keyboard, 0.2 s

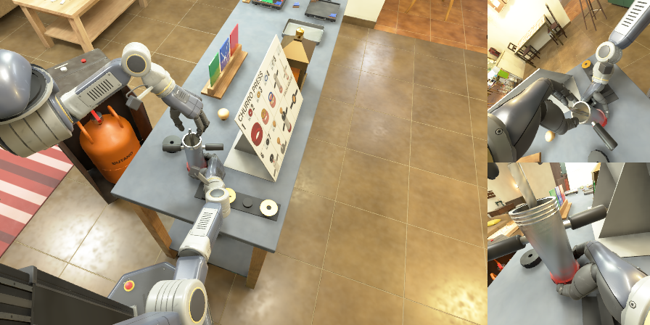R -130 855 529, -65 63 43, 52 -4 85, 59, tips 16 12 124, 24 87 128, 6 86 125, -10 43 56, -22 42 51. L -134 665 537, -1 100 0, -97 -1 24, 35, tips 15 -21 125, 24 -72 126, 6 -70 125, -10 -42 59, -22 -41 54. Base. Camera 874, 3 84 54, 100 -3 0

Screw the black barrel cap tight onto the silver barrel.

R> x15 L> a2 r25 w2 q1 z43 thumb 0 14 0 index 0 -15 0 middle 0 -17 0 ring 0 1 2 little 0 0 2
